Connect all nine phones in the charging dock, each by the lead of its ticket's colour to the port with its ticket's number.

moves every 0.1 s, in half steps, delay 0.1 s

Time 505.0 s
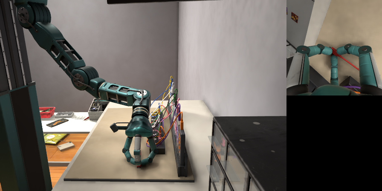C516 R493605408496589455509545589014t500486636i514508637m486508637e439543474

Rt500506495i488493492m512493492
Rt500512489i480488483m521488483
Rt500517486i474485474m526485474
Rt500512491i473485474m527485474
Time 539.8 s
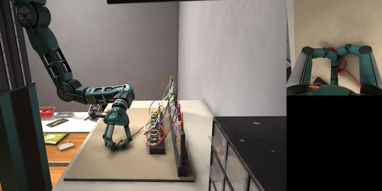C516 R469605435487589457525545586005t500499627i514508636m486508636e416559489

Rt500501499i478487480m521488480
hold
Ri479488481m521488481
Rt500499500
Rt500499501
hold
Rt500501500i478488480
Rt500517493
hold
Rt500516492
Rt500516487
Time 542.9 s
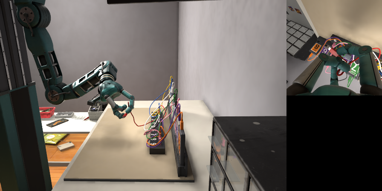C516 R481575449553570453552517584024t500530607i514508636m486508636e400564495

R522474526499500455500
R522474526501502457500
R522476526505502456500
R524476526507504456500
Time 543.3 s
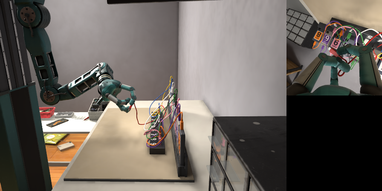C516 R486569454572550452556501583024t500530607i514508636m486508636e394565496

R524478527511504457500
R524478527513502458500
R524480527516502460500
R526480527516502460500
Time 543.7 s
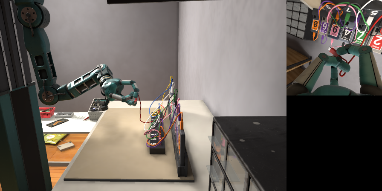C516 R491564460583530453554478581024t500529607i514508636m486508636e391565497

R529478529518500459500
R529480529520498461500
R529480531523496462500
R531480530525496464500
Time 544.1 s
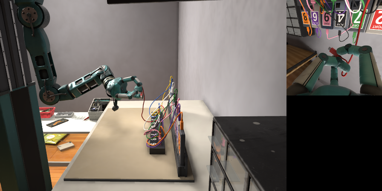C516 R497559465589511455544453576024t500530607i514508636m486508636e392565497

R534480534528494467500
R539480537531490473500
R541480538535488484500
R541482538540486493500
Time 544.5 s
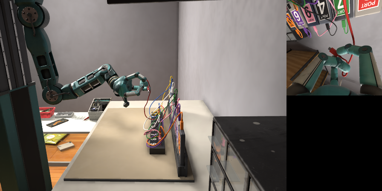C516 R505555473592500460528431566024t500530607i514508636m486508636e395565498

R541484536542486503500
R540488532542486507500
R537490531541486510500
R535494529541488512500
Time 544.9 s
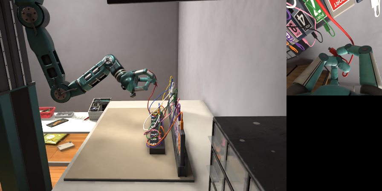C516 R513552480595511470524414545024t500530607i514508636m486508636e404563498

R533496528542488513500
R534500525542490515500
R534504523540492516500
R533510521540492516500
